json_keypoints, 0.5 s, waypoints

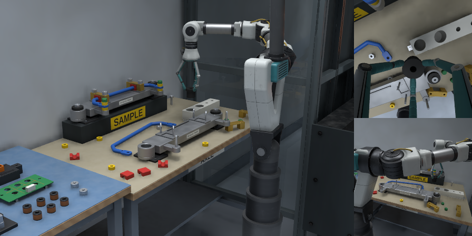R 543 -403 1001, 0 -1 -100, -86 -51 0, 46, tips 0 -30 199, 26 15 199, -25 14 199. Base. Camera -557 1728 1648, 46 -83 -32, -87 -49 0
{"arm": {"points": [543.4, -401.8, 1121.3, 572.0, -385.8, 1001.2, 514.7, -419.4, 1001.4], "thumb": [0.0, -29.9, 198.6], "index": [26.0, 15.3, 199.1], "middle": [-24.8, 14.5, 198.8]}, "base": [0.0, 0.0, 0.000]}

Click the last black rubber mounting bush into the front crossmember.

{"arm": {"points": [520.2, -189.9, 1121.0, 542.0, -177.0, 1000.9, 497.4, -203.1, 1001.1], "thumb": [0.0, -11.7, 193.9], "index": [1.0, -0.7, 190.1], "middle": [-0.7, 0.7, 190.8]}}
